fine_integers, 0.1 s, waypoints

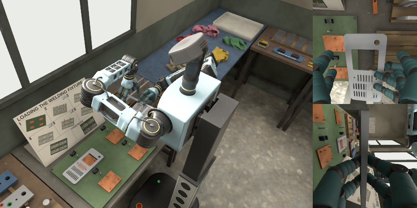R 330 -77 165, -1 100 -1, 0 1 100, 0, tips 19 -4 131, 19 7 131, -19 6 131, -19 -5 130. L 398 -43 209, 0 0 -100, 1 -100 0, 104, tips 19 60 131, 19 -60 132, -19 -60 132, -19 61 131. Base. Camera -224 728 1139, 35 -62 -70, -81 -58 10
32977,-7733,16454,83,-22199,-22087,0,1866,-395,13085,1857,735,13067,-1857,649,13069,-1857,-490,13017,39808,-4273,20896,-31385,-116,74,10416,1859,6029,13141,1857,-6007,13165,-1857,-6000,13163,-1857,6054,13128,0,0,0

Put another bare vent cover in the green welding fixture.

33007,-7619,16408,224,-22183,-22050,0,1858,1195,12227,1857,-1559,11670,-1857,-1646,11736,-1857,1490,11837,39803,-4159,20835,-31394,-310,39,10336,1859,5981,13146,1857,-5920,13168,-1857,-5999,13167,-1857,6087,13053,-10,-16,0
